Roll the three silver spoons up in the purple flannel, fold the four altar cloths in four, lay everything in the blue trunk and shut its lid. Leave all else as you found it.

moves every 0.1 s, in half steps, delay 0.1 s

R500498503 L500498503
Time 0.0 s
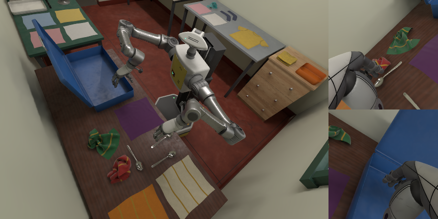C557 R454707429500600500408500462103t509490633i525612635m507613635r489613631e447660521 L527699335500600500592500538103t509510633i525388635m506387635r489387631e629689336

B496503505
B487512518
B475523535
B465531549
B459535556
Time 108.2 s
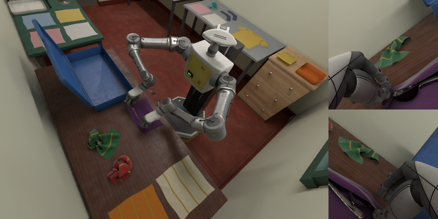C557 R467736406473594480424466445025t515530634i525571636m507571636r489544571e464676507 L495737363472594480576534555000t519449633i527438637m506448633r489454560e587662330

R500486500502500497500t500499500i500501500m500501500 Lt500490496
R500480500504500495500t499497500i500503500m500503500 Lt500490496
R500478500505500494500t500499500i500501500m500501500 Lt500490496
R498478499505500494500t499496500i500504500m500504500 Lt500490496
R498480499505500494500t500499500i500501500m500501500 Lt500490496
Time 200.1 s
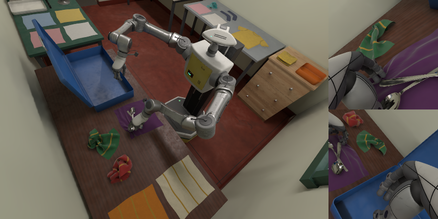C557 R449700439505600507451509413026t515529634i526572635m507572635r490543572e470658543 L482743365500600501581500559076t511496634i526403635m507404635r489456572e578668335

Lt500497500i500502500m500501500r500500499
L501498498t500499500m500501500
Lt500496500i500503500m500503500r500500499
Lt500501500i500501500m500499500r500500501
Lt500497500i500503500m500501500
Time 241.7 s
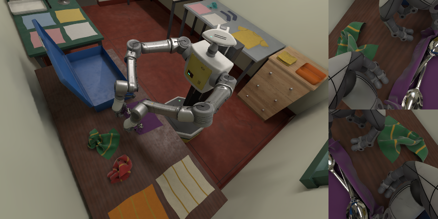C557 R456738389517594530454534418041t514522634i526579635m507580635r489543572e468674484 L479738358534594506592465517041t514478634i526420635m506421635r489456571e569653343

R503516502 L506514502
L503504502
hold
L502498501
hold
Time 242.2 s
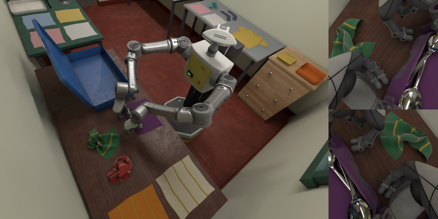C557 R456741390517594529454534418041t514522634i526579635m507580635r489543572e468676485 L479741359534594506592466517041t514478634i526420635m506421635r489456571e569653344

hold
hold
L502496501
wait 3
R506498505500502500500 L505500504
R509498507 L508502506
R509498507 L509500507
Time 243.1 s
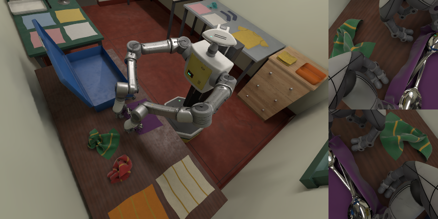C557 R457741390517594529454534418041t514522634i526579635m507580635r489543572e468676485 L480741359534594506592466517041t514478634i526420635m506421635r489456571e569653343

R509498507502500501500 L511500506
R509498507 L511500506
R509498507 L511500506
R509498507 L509498507
R509498507 L508498506
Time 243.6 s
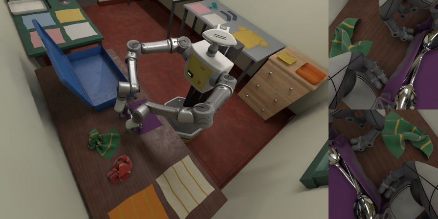C557 R459742392516594530453534418041t514522634i526579635m507580635r489543572e467676487 L482742360534594506592466517041t514478634i526420635m506421635r489456571e570652343

R509498507 L508496506
R509496507 L509496505
R509494505 L511494506
R509492505 L508492506
L506494505
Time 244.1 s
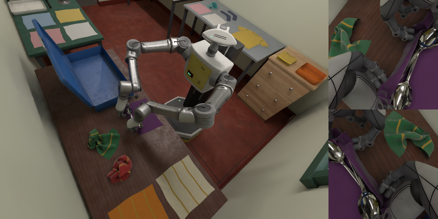C557 R460741393516594530453534418041t514522634i526579635m507580635r489543572e467675488 L484741362534594506592466517041t514478634i526420635m506421635r489456571e571651342

R503496502
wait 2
L502498501
hold
R497498498e503498490 L503496502
R492496497e502496484 L503496502502500501500
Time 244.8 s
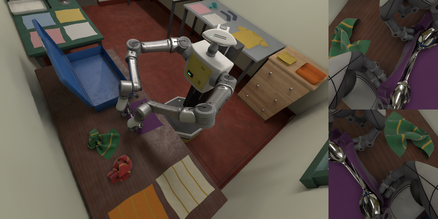C557 R460741393517594530453534418041t514522634i526579635m507580635r489543572e467675488 L484741362534594506592466517041t514478634i526420635m506421635r489456571e572651342

R491496495 L503496502
R491500495 L505496504
R491496493
R489498494498500499500 L505494504
R489498494 L505494504
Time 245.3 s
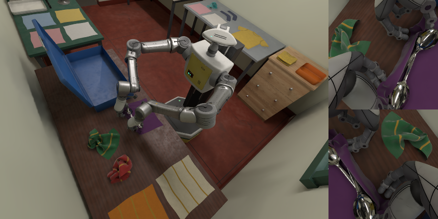C557 R457740391517594530454534418041t514522634i526579635m507580635r489543572e467674486 L484740363533594507592466517041t514478634i526420635m506421635r489456571e572650341

R491498495
L503496502
hold
hold
hold
hold
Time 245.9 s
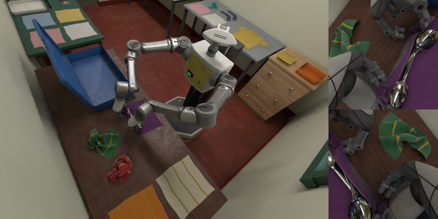C557 R456740390517594530454534418041t514522634i526579635m507580635r489543572e468675485 L485739363533594507592466517041t514478634i526420635m506421635r489456571e572650341

L500500500t500499500i500502500m500502500
L497500500t500497500
Lt500492499i499504499m500504499r500500498
L497498500t500498500i500503500m500503500r500501500
Lt500497500i500504500m500504500r500500501
L497500500i500501500m500501500r500500501
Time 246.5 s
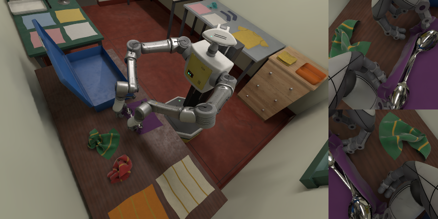C557 R456740390517594530454534418041t514522634i526579635m507580635r489543572e468675485 L484739363533594507592466517032t515473634i526425635m506425635r489457571e572651342

Lt500501500m500501500
L499500502t500498500i500503500m500504500
L497500500t500497500
L497500500i500504500m500505500
L497500500t500497500i500504500m500504500
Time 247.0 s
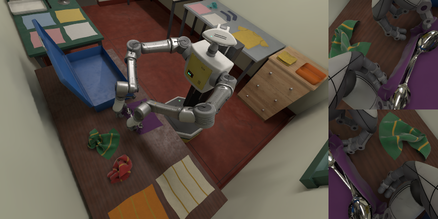C557 R456740390517594530454534418041t514522634i526579635m507580635r489543572e468675485 L483740363534594507592466517024t515470634i526428635m506430635r489457571e571651342

Lt500497500i500504500m500505500
L497498500t500497500i500504500
Lt500497500i500504500
Lt500497500
Lt500497500
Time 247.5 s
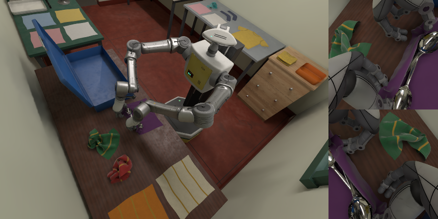C557 R456740390517594530454534418041t514522634i526579635m507580635r489543572e468675485 L482740362534594507592466517014t516466634i526435635m506435635r489457571e570652343

Lm500502500
Lt500494498i499503499m500505498r500500497
Lt501490497i499506498m500507497
Lt500491497m500505498r500500497
Lt500495499r500500497
Lt499498500i500501500r500500497
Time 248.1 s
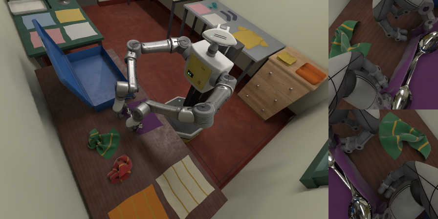C557 R456740390517594530454534418041t514522634i526579635m507580635r489543572e468675485 L482740362533594507592466517000t518456631i525440633m506442633r489457568e570652343

Lt499499500m500501500r500500497
Lt499498499i500502500r500499497
Lt499498499m500502500r500499497
Lt499498500r500499497
Lt499498500i500502500
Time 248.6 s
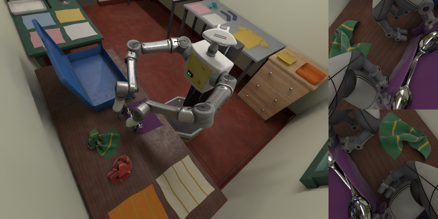C557 R456740390517594530454534418041t514522634i526579635m507580635r489543572e468675485 L482740362533594507592466517000t518455631i525441634m506443633r489456563e570652343

Lt499497500m500501500r500499498
L502494501t499497499i500503499m500502500
L501490498t500496499i499503499r500498499
L501486498t500496499i499504499m500503499
L503486500t500496499
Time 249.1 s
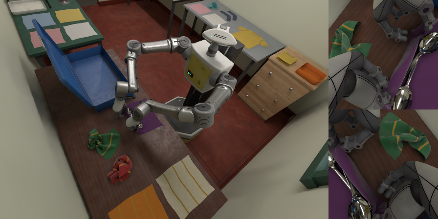C557 R456740390517594530454534418041t514522634i526579635m507580635r489543572e468675485 L482739362533594507592466517000t518455632i525441634m506444634r489454560e571651342

L503486500t500496499
L501486498t500495498m500503499
L500486500t500495498
L500486500t500495498
L503486500t500495498
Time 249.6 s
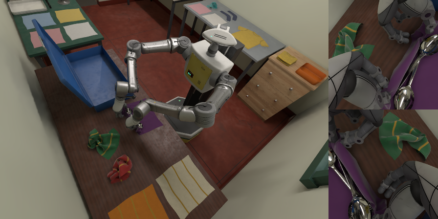C557 R456740390517594530454534418041t514522634i526579635m507580635r489543572e468675485 L482736362533594507592466517000t518455632i525442635m507444634r489453560e571650342

L503486500t500495498
L503486500t500495499
L501486498t500495499
Lt500495498
Lt500494498i499504499m500504499
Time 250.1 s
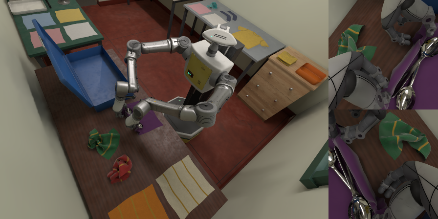C557 R456740390517594530454534418041t514522634i526579635m507580635r489543572e468675485 L482733361533594507592466517000t518455633i525442635m507444634r489453560e572648342

Lt500494498
Lt500494498
Lt500493498i500504499
Lt500493498m499504498
R504498498500502500500 L504496501499504502500t500493498i500505498e498498503
R509500492499508502500 L504492501498514506500t500493497i499505498
R514500486499512502500 L504490498497520510500t500493497
R515500484499512502500 L505490497499522512500t500493498
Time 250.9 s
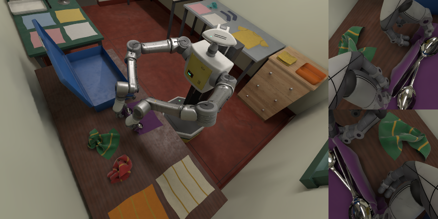C557 R457741389518594528451534420041t514522634i526579635m507580635r489543572e468675484 L482732361531595504594468511000t518456633i526443635m506445634r489453560e574647341

R512500484498512503500 L505492497500522510500t500492498
R510502487498512503500 L507494498501520508500t500492498
R510502490499510502500 L506494499501516508500t500493497
R510500490499508502500 L504494501499514507500t500493497
R509500492499506502500 L503494500499512504500t500493497m500505498
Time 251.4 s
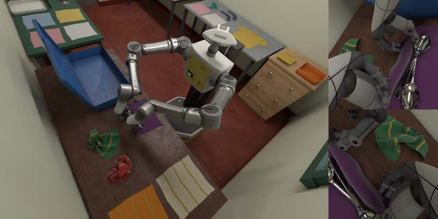C557 R460741385519595526442532425041t514522634i526579635m507580635r489543572e469676481 L482731360523597499597477495000t518455633i526443635m506445634r489453560e578648338

R507500495497504500500 L503496500499508504500t500492497
R504500498498504499500 L503496500500504503500t500492497m500504498
R504498501500502500500 Lt500492497
R506498502 Lt500492497
R508498503 Lt500492497
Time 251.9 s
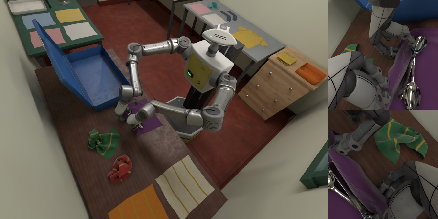C557 R461742384520595524440531427041t514522634i526579635m507580635r489543572e469676480 L482730359521598497597479490000t518456633i525443635m507445634r489453560e579649337

R509500505 Lt500492497
R509500507 Lt500492497
R511498509 Lt500492497
R513498510 Lt500492497
R515498510 Lt500492497
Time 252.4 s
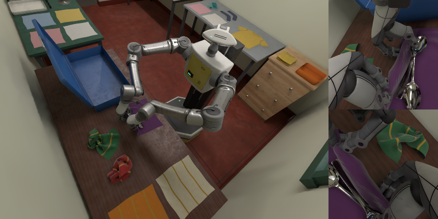C557 R463742385519595524440531427041t514522634i526579635m507580635r489543572e469676482 L482730359521598497597479490000t518456633i525443635m507445634r489453560e579649337

R515498510e499496504 Lt500492497
R511498509 Lt500492497
Lt500492497
Lt500492497
Lt500492498
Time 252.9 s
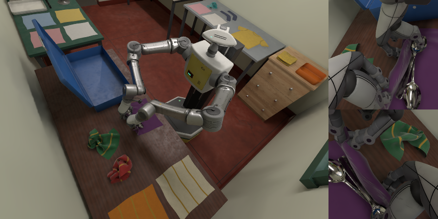C557 R465742387520595524440531427041t514522634i526579635m507580635r489543572e468676483 L482730359521598497597479490000t518455633i525443635m507445634r489453560e579649337

Lt500492498
R502498504 Lt500492497
R501496508 Lt500493497
R500496510 Lt500493497
R499496512 Lt500492497
R499496512 Lt500492497
R499496512 Lt500492497
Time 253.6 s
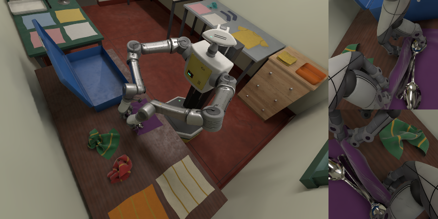C557 R465741389519595524440531427041t514522634i526579635m507580635r489543572e468675485 L482730359521598497597479490000t518455633i525443635m507445634r489453560e579649337

R499496512 Lt500492497
R497496510 Lt500492497
R497496510 Lt500492497
R497496510 Lt500492497
R497496510 Lt500492497
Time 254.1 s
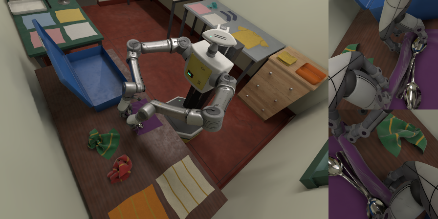C557 R464741391519595524440531427041t514522634i526579635m507580635r489543572e467675488 L482730359521598497597479490000t518455633i525443635m507445634r489453560e579649337

R497496510 Lt500492497
R497496510 Lt500492497
R494494511 Lt500492497
R497494508 Lt500492497
Lt500492497
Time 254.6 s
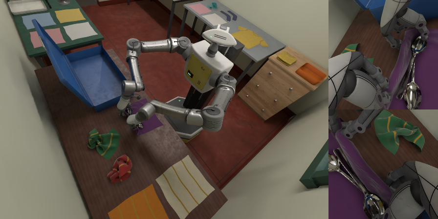C557 R462740393519595524440531427041t514522634i526579635m507580635r489543572e466674490 L482730359521598497597479490000t518455633i525443635m507445634r489453560e579649337

Lt500492497
R502498501 Lt500492497
Lt500492497
R500496503 Lt500492497
R499494504 Lt500492497
R498490506 Lt500492497
R497490508 Lt500492497
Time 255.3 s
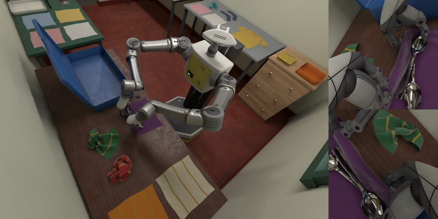C557 R462739394519595524440531426041t514522634i526579635m507580635r489543572e466674491 L482730359521598497597479490000t518455633i525443635m507445634r489453560e579649337

R497490508 Lt500492497
R497490508 Lt500492497
R498490506 Lt500492497
R498490506 Lt500492497
R498492506 Lt500492497
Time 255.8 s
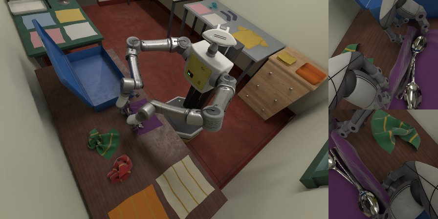C557 R461737396520595524440531427041t514522634i526579635m507580635r489543572e466673492 L482730359521598497597479490000t518455633i525443635m507445634r489453560e579649337

R499494504498500499500 Lt500492497
Lt500492497
Lt500492497
Lt500492497
Rt500501500 Lt500492497
R501500498t500505500i499497500m500497500r500500499 Lt500492497
R500500497t500501500i500498500m500499500r500500499 Lt500492497
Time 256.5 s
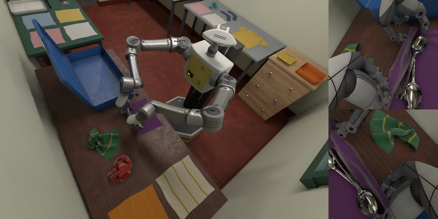C557 R460737396520595524440531426039t514523634i526579635m507579635r489543571e466673493 L482730359521598497597479490000t518455633i525443635m507445634r489453560e579649337

R498500496t500503500i500497500m500496500r500499500 Lt500492497
Rt500503500m500498500r500500499 Lt500492497
R500498497t500500501m500499500r500500501 Lt500492497
R500498497500500503500t500502500i500496500m500497500 Lt500492497
R500500497t500501500i500499500m500499500r500500501 Lt500492497
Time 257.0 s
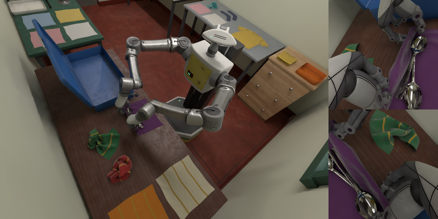C557 R460737395520595524440531426033t514526635i526575635m507576635r489543571e466673491 L482730359521598497597479490000t518455633i525443635m507445634r489453560e579649337

R498500499t501506498i500497499m500497499r500500499 Lt500492497
R498498499t500501500i500499500m500499500r500500499 Lt500492497
R498498499t501503500i500496500m500495500r500501500 Lt500492497
R498498496r500500501 Lt500492497
R498500496t501503500i500495500m500495500 Lt500492497
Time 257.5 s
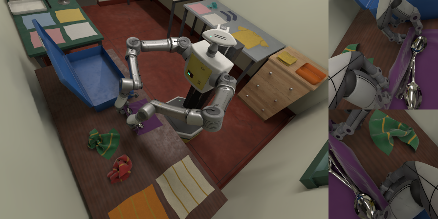C557 R459737394519595524440531426024t515530634i526571635m507571635r489544571e466673491 L482730359521598497597479490000t518455633i525443635m507445634r489453560e579649337

R500500497t500503500i500496500m500495500 Lt500492497
Rt500503500i500496500m500495500 Lt500492497
Rt500503500i500497500 Lt500492497
R502498501t500503500 Lt500492497
Rt500501500m500499500r500500499 Lt500492497
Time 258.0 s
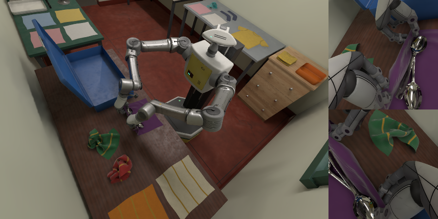C557 R458738393519595524440531426014t516535634i526565635m507565635r489543572e466673490 L482730359521598497597479490000t518455633i525443635m507445634r489453560e579649337

Rt500505499i499497499m500497499r500500498 Lt500492497
Rt500502500i500497500m500497500r500500499 Lt500492497
Rt500503500i500496500m500496500r500500501 Lt500492497
Rt500502501m500496501r500500501 Lt500492497
Rt500503500i500496500m500496500 Lt500492497
Rt501504500i500496500m500495500 Lt500492497
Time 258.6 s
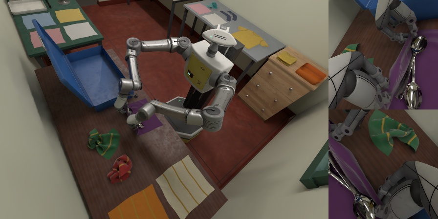C557 R459738393519595524440531426005t517539634i525561635m507559635r489543571e466673490 L482730359521598497597479490000t518455633i525443635m507445634r489453560e579649337

Rt501504500i500496500m500495500 Lt500492497
Rt501504500i500495500m500495500 Lt500492497
Rt501504500i500495500m500495500 Lt500492497
Rt501505500i500494499 Lt500492497
Rt501506500 Lt500492497
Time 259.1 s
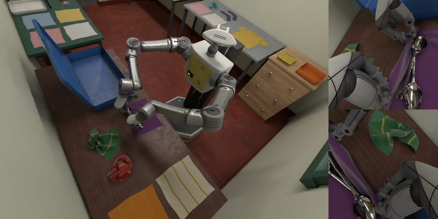C557 R459738393519595524440531426000t517541635i526556636m507554637r489543571e466673490 L482730359521598497597479490000t518455633i525443635m507445634r489453560e579649337

Rt501505499i499497499m500496498 Lt500492497
Rt501510497i498494498m499494497r500500499 Lt500492497
Rt502515495i497492497m499492496r500500497 Lt500492497
Rt502516494i497491496m499491495 Lt500492497
Rt502516495i497491497r500500497 Lt500492497
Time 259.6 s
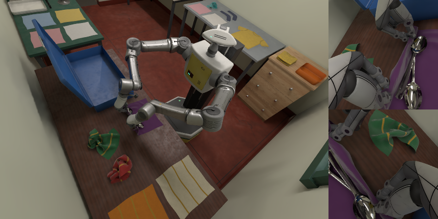C557 R459738393519595524440531426000t517542635i527554636m508554637r489543569e466673490 L482730359521598497597479490000t518455633i525443635m507445634r489453560e579649337

Rt502516495r500500497 Lt500492497
Rt502516495r500500497 Lt500492497
Rt502516495r500500497 Lt500492497
Rt502516495r500501497 Lt500492497
Rt502516495r500501497 Lt500492497
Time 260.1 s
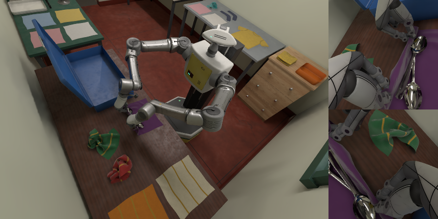C557 R459738393519595524440531426000t517542636i527554636m509554637r489544564e466673490 L482730359521598497597479490000t518455633i525443635m507445634r489453560e579649337

Rt502516495r500501497 Lt500492497
R502492501498500503500t502516495r500501498 L503498502500498503500t500492497
R503482505492500507500t502516495r500501498 L506498502501494506500t500492497
R505476509488500509500t502516495r500501499 L510496500499490507500t500492497e509496495
R505474509487500510500t502516495r500501499 L510496500501488508500t500492497e512494494
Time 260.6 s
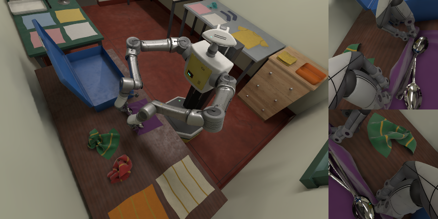C557 R459735394515597519438525425000t517542636i527554636m509554637r489546561e466673493 L483730359518598498598482494000t518455633i525443635m507445634r489453560e581648336

R507478508487500510500t502516495 L510496503501488508500t500492497
R507482511487500510500t502516495 L512500504501488508500t500492497
R507486511487500510500t502516495e496500525 L513498503500488510500t500492497
R507490511488500509500t502516495 L513498506500488510500t500492497
R511494511488500509500t502516495 L513500506500488513500t500492497
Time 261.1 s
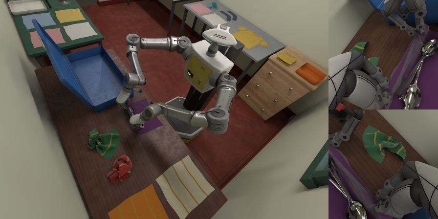C557 R460731395506599508437510423000t517542636i527554636m509554637r489546560e465672501 L485730360510600500599490505000t518455633i526443635m507445634r489453560e586648333

R511498511488500509500t502516495 L515502507500488513500t500492497
R513500513487500510500t502516495 L517502508499488514500t500492497
R513502516490500510500t502516495 L519502508499488514500t500492497
R515502517490500510500t502516495 L520504510499488514500t500492497
R516502515488500509500t502516495 L520504510498490516500t500492497
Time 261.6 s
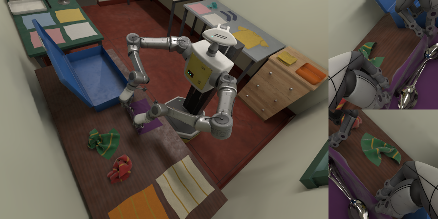C557 R463731398497600498437496423000t517542636i527554636m509554637r489546560e464676508 L489730362497600500599503516000t518455633i526442635m507445634r489453560e593655329

R514504514488500509500t502516495 L520506510496490515500t500492497
R514504514490500510500t502516495 L518506509496490515500t500492497
R513504513491500508500t502516495 L517506508497490513500t500492497e515530491
R514506511489500507500t502516495e500518516 L517508508497492513500t500492497e511528493
R513506510489500507500t502516495 L515508510497492513500t500492497
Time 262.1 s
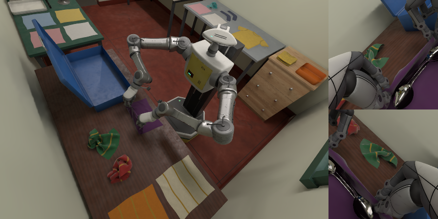C557 R466732401490599488437484424000t517542636i527554636m509554637r489546560e464682513 L492732364484599496596516524000t518455633i526442635m507445634r489453560e598663326

R513506510491500508500t502516495 L515510510497492513500t500492497
R511510511491500508500t502516495 L515512510497494510500t500492497
R511512511491500508500t502516495 L514514508497494510500t500492497
R511514511492500507500t502516495 L513514510497494510500t500492497
R511514509492500507500t502516495 L514516508497494510500t500492497
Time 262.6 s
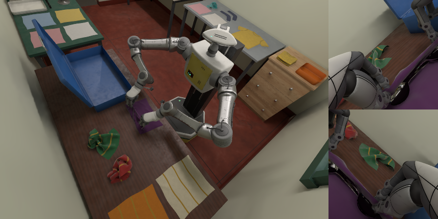C557 R469735403483596480439473426000t517542636i527554636m509554637r489546560e465688517 L495735367474596492592527530000t518455633i526442635m507445634r489453560e600672325

R511514509492500507500t502516495 L512516507497494510500t500492497
R510516510492500507500t502516495 L512516507497494510500t500492497
R507512508493500505500t502516495 L509512507497496508500t500492497
R505506504t502516495 L506506505t500492497
R502500501499500502500t502516495 Lt500492497
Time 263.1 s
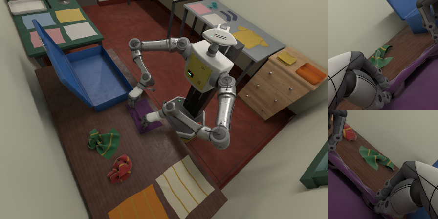C557 R470738404479594474440466427000t517542636i527554636m509553637r489546560e467694519 L497739368468594488588534533000t518455633i526442635m507445634r489453560e601679325

Rt502516495 Lt500492497
Rt502516495 Lt500492497
Rt502516495 Lt500492497
Rt502515495i497493497m498493496r500500501 Lt500493498r500501501
R502498504501500498500t501508497i498498499m498499498r500499505 L504498501500498500500t500498500i499502500m500500499r500502504
R503500505502502497500t501505498i499500499m498501498r500499506 L506498499500498497500t499504501i500497500m500495501r500501506
R505500507502502497500t500499499i499505500m499505499r500497508 L506498502501498496500t499506501i500496500m500493501r500503508
